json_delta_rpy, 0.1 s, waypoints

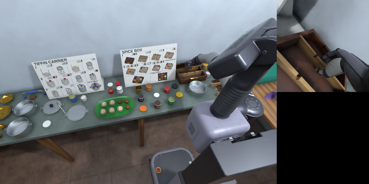R 677 -243 36, -2 2 -100, 100 7 -2, 13, tips 12 27 104, 20 53 105, 5 52 105, -8 34 53. Base. Camera -171 339 916, 61 -11 -78, -20 -98 -2

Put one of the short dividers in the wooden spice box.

{"arm": {"position": {"x": 0.3, "y": -0.3, "z": 8.7}, "grip": 0.17, "thumb": {"thumb_x": -0.1, "thumb_y": -0.1, "thumb_z": 0.0}, "index": {"index_x": -0.2, "index_y": 0.3, "index_z": 0.0}, "middle": {"middle_x": 0.7, "middle_y": 0.1, "middle_z": 0.0}, "ring": {"ring_x": 0.0, "ring_y": 0.1, "ring_z": 0.7}}, "base": {"forward": 0.1, "left": 0.0, "turn_left": 0.0}}
